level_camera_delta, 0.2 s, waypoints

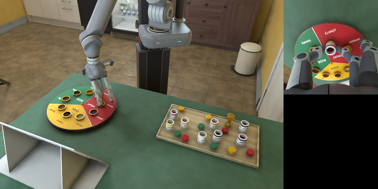R -229 701 953, 0 100 0, 53 0 -85, 28, tips 0 -27 176, 30 95 177, 0 24 178, -30 95 176. Base. Camera 769, 0 60 80, 100 1 0

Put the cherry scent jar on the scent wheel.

R500501500500500500486t500501500i500500500m500499500 B500500500
